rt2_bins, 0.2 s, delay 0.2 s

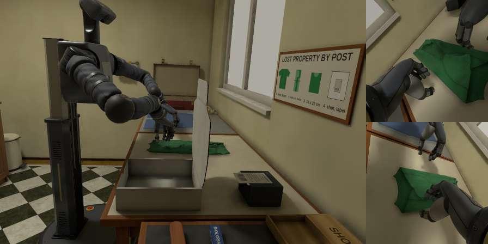R 394 -33 73, -5 -1 -100, 56 83 -3, 37, tips 15 22 124, 21 74 125, 4 74 125, -12 75 122, -28 77 109. L 424 163 92, 2 -9 -100, -94 34 -6, 33, tips 15 -23 124, 21 -71 125, 4 -71 125, -12 -72 122, -28 -74 109. Base. Camera 495 -1186 442, 0 97 -23, 100 1 5

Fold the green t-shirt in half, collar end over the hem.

0 123 128 128 134 129 105 159 128 128 128 127 127 128 127 128 128 128 126 128 128 126 128 119 123 124 126 126 135 166 128 128 128 128 128 128 128 128 128 128 128 128 128 128 128 128 128 128
